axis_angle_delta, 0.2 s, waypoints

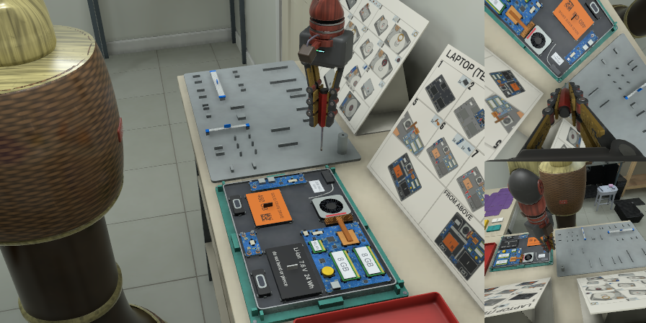R 623 -62 990, 0 1 -100, -81 59 0, 16. Camera 384 -1005 1539, 6 82 -56, 99 -10 -5

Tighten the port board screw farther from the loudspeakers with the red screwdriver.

position: -2.1 -1.9 -0.4; rotation: -0.01 -0.01 1.00 19.4; gripper: 0.0
